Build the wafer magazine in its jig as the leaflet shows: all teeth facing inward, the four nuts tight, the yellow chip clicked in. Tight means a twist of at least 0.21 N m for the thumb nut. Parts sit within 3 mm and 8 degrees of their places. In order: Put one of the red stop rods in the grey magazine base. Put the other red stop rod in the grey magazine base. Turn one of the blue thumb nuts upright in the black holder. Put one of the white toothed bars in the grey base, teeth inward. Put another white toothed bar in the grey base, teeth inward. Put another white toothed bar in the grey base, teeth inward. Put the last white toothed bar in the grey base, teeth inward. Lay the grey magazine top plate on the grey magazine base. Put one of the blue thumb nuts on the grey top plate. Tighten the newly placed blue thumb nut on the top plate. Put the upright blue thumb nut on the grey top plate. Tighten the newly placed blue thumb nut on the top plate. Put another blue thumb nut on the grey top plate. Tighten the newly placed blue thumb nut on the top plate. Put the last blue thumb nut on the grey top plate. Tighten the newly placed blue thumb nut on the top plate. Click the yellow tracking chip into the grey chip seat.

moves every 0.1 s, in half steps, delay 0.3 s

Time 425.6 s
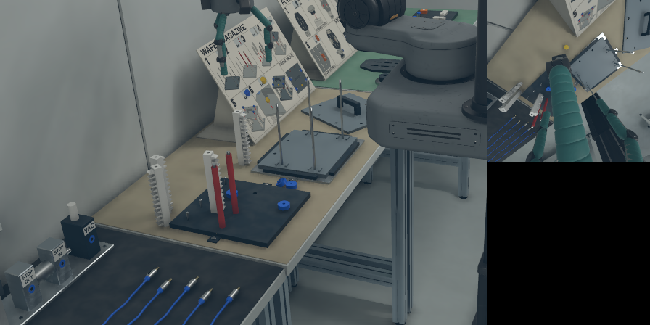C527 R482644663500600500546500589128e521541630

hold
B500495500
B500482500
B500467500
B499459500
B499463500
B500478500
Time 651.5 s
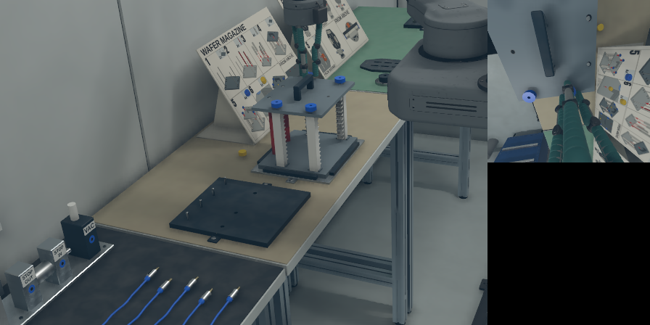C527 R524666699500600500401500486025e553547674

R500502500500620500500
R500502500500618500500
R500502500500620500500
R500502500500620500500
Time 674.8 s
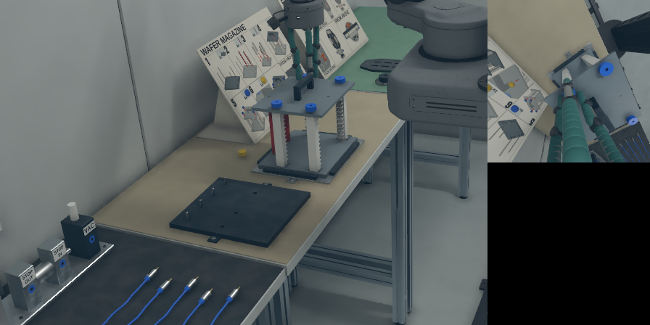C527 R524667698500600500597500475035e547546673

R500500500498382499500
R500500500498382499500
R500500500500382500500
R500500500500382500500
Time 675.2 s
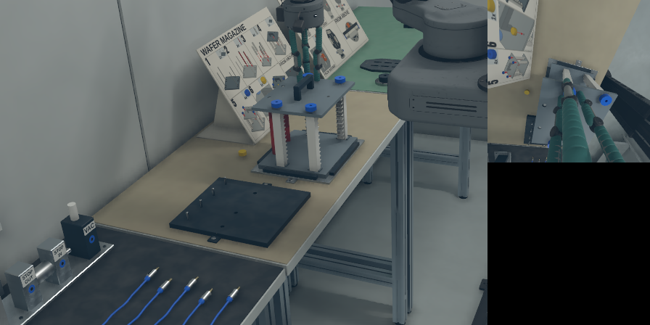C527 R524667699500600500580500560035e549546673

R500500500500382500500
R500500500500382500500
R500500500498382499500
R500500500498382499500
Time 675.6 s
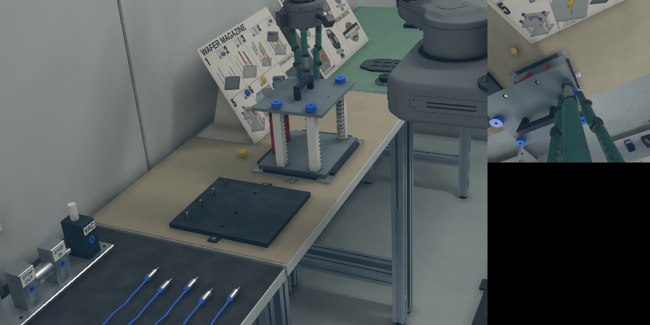C527 R524667699500600500503500600035e550547674

R500500500500382500500
R500500500500380500500
R500500500500384500500
R500500500500392500500
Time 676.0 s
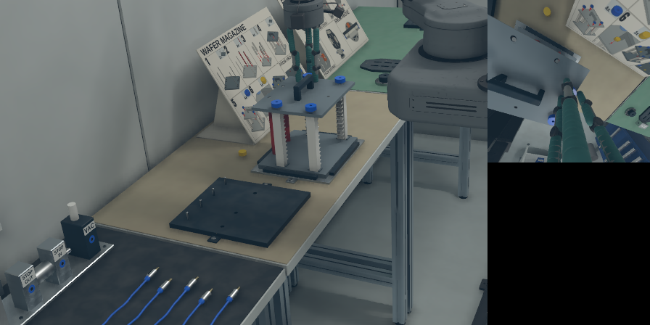C527 R524668699500600500424500565035e551547674

R500500500500432500500
R500500500500476500500
hold
R499500502500500500500
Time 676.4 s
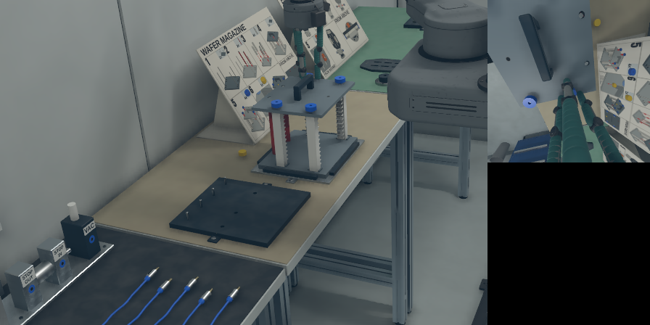C527 R524667699500600500401500489035e552548674

hold
R500500500
R501500498500500500465
hold
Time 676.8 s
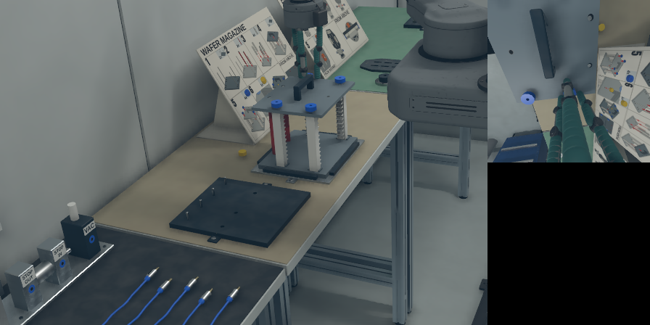C527 R524667699500600500401500485035e552548674

hold
hold
hold
hold
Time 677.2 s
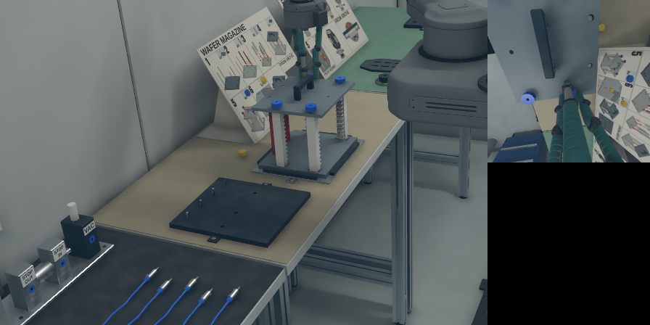C527 R524667699500600500401500484027e552548674

hold
hold
R498500499500508500500
R498500499500546500500
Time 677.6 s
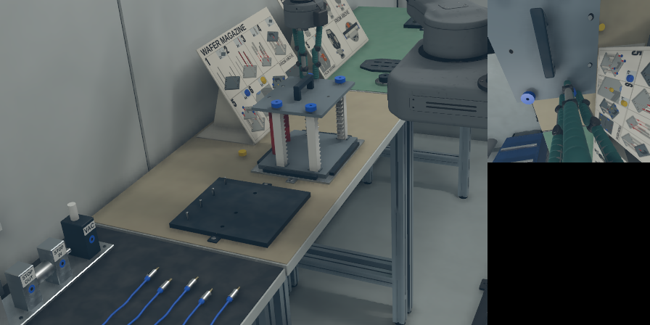C527 R524668699500600500401500485025e553548674

R498500499500588500500
R498500499500608500500e503500499
R500500500500610500500
R500500500500610500500
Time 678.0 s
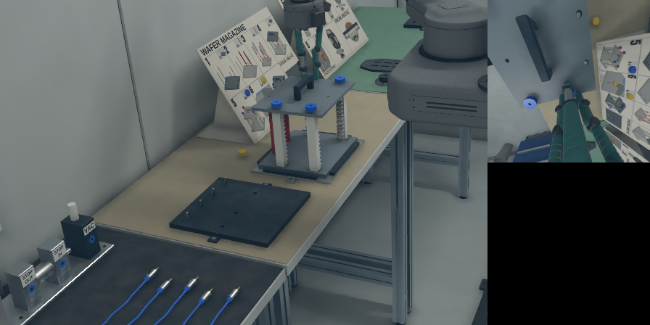C527 R524668699500600500400500508025e552548674

R500500500500610500500
R500500500500610500500
R500500500500610500500
R500500500500610500500
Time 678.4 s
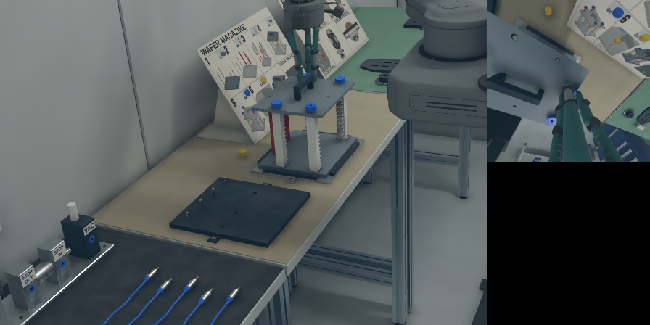C527 R524668699500600500439500579025e552548674

R500500500500610500500
R501500498500610500500
R501500498500610500500
R501500498500610500500
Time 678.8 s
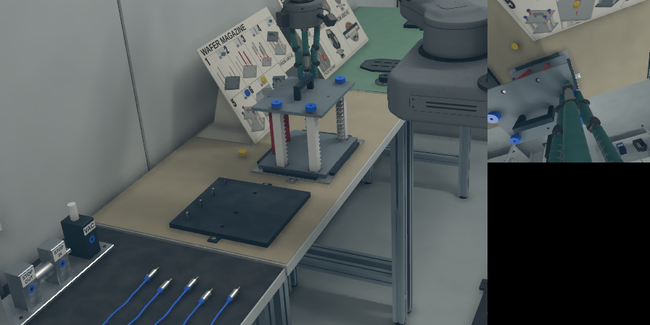C527 R524668699500600500517500599025e551547674

R501500498500610500500
R501500498500608500500
R501500498500608500500
R501500498500610500500
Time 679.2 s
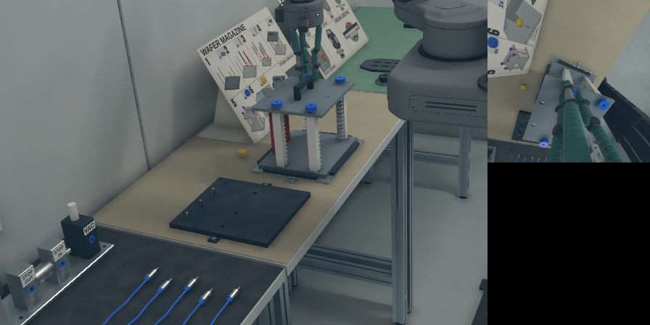C527 R524668699500600499585500553025e549546674

R501500498500610500500
R501500498500610500500
R501500498500608500500
R501500498500604500500
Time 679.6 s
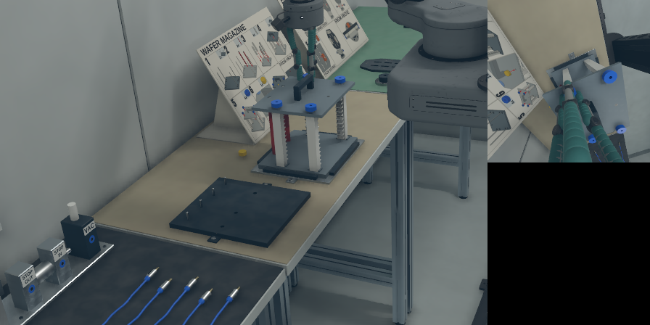C527 R524668699500600499597500474025e547546674

R499500497500594500500
R499500497500584500500
R499500497500570500500
R499500497500546500500
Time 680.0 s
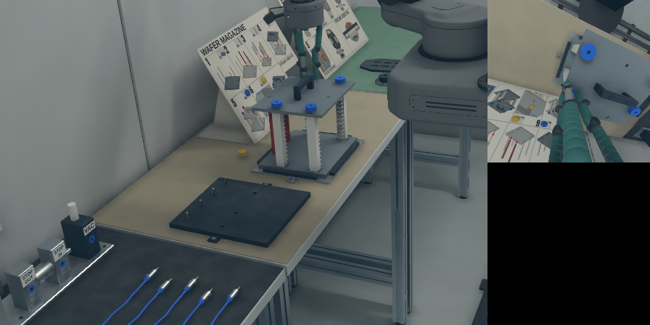C527 R524668699500600500550500413025e546545673

R499500497500528500500
R499500497500518500500
R499500497500516500500
R500500500500496500500
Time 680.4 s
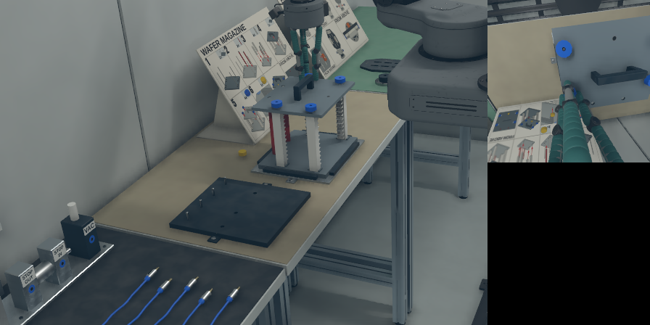C527 R524668699500600500510500401025e545545672

hold
hold
hold
hold
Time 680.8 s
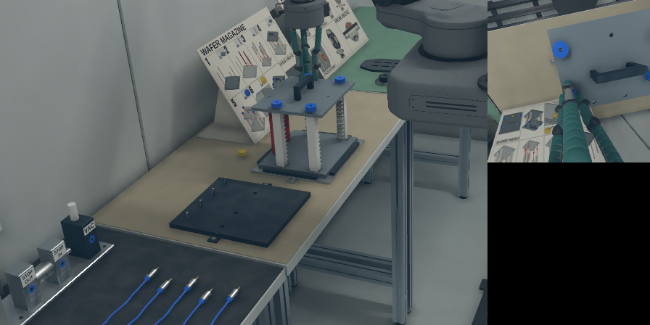C527 R524668699500600500507500400025e544545672

R500500500500504500500
R500500500500512500500
hold
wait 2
R500500500500506500515
